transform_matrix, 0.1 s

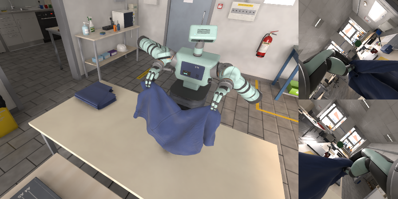R 675 -74 396, 57 1 -82, 82 0 57, 2, tips 13 35 103, 17 50 105, 4 50 104. L 675 251 396, 57 0 -82, -82 0 -57, 0, tips 19 -39 102, 18 -50 106, 6 -40 102. Base. Camera 1267 248 811, -71 -38 -60, -51 86 5
right matrix: -0.006 0.822 0.570 0.675 1.000 0.003 0.005 -0.074 0.003 0.570 -0.822 0.396; gripper: 0.002; thumb: 0.013 0.035 0.103; index: 0.017 0.050 0.105; middle: 0.004 0.050 0.104
left matrix: -0.001 -0.819 0.574 0.675 -1.000 0.003 0.002 0.251 -0.004 -0.574 -0.819 0.396; gripper: 0.000; thumb: 0.019 -0.039 0.102; index: 0.018 -0.050 0.106; middle: 0.006 -0.040 0.102
base: 0.000 0.000 0.000

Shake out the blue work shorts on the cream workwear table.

right matrix: -0.005 0.854 0.520 0.649 1.000 0.003 0.005 -0.074 0.002 0.520 -0.854 0.365; gripper: 0.000; thumb: 0.018 0.066 0.083; index: 0.016 0.025 0.092; middle: 0.004 0.038 0.098
left matrix: -0.010 -0.851 0.525 0.647 -1.000 0.010 -0.003 0.251 -0.003 -0.525 -0.851 0.364; thumb: 0.019 -0.068 0.082; index: 0.016 -0.023 0.092; middle: 0.004 -0.033 0.098
